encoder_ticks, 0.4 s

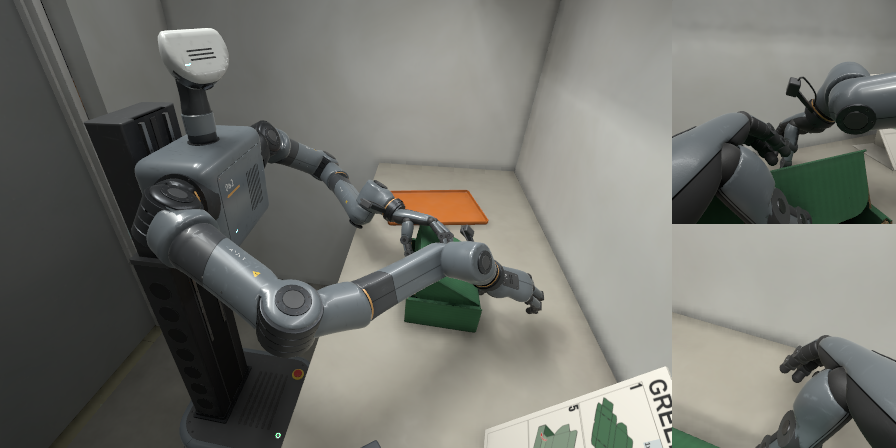R joints 63 39 -66 79 49 -41 74, 744 -25 918, 7 47 -88, 100 -5 6, 83, tips 17 -3 124, 28 97 125, 6 97 125, -17 98 121. L joints 28 54 -51 122 -2 -32 98, 569 15 977, 32 -65 -69, -89 3 -45, 62, tips 18 -6 124, 27 -84 125, 6 -85 124, -16 -86 121. Torso joints 622. Base. Camera 493 -674 1483, -18 83 -53, 98 20 -3
2770,2495,1297,2948,2605,1578,2894,83,17,-3,124,28,97,125,6,97,125,-17,98,121,2364,2665,1472,3435,2020,1679,3162,62,18,-6,124,27,-84,125,6,-85,124,-16,-86,121,622,0,0,2048

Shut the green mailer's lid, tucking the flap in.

2770,2495,1297,2947,2604,1579,2894,87,16,-5,124,28,97,125,6,97,125,-17,97,121,2284,2623,1501,3422,1901,1717,3162,58,15,-10,123,27,-84,125,6,-84,125,-16,-85,121,622,0,0,2048
